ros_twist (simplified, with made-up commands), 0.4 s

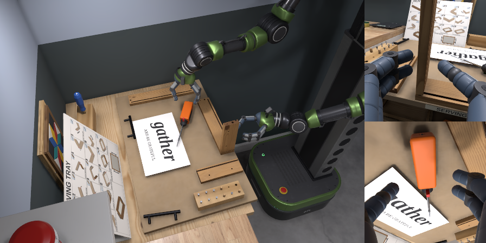R 676 -116 973, 4 17 -98, -87 49 5, 72, tips 0 -45 146, 12 44 146, -12 44 146. L 514 129 973, 98 18 0, 18 -98 0, 33, tips 0 26 145, 12 -24 146, -12 -24 146. Base. Camera 940 790 1951, -17 -62 -77, -96 29 -3

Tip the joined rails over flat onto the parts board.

right_twist: {linear: {x: 0.000, y: 0.000, z: 0.000}, angular: {x: 0.00, y: 0.00, z: 0.00}}
right_gripper: {position: 0.073}
right_thumb: {thumb_x: 0.000, thumb_y: 0.000, thumb_z: 0.000}
right_index: {index_x: 0.000, index_y: 0.000, index_z: 0.000}
right_middle: {middle_x: 0.000, middle_y: 0.000, middle_z: 0.000}
left_twist: {linear: {x: 0.077, y: 0.015, z: 0.003}, angular: {x: -0.03, y: 0.00, z: 0.00}}
left_gripper: {position: 0.022}
left_thumb: {thumb_x: 0.000, thumb_y: 0.000, thumb_z: 0.000}
left_index: {index_x: 0.000, index_y: -0.001, index_z: 0.001}
left_middle: {middle_x: 0.000, middle_y: -0.001, middle_z: 0.001}
cmd_vel: {linear: {x: 0.000, y: 0.000}, angular: {z: 0.000}}
